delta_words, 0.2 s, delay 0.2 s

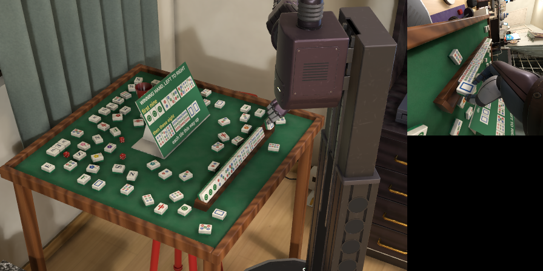R 232 1290 1956, -53 80 30, -49 0 -87, 14, tips 13 19 104, 13 55 105, 6 37 52, -9 35 47, -18 35 43. Base. Camera 1367, 0 57 82, 100 0 0

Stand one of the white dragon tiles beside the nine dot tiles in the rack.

R left 6 down 16 tipaway 0 close 13t502519495i503482494m500500500r500500500l501499501 B500500500
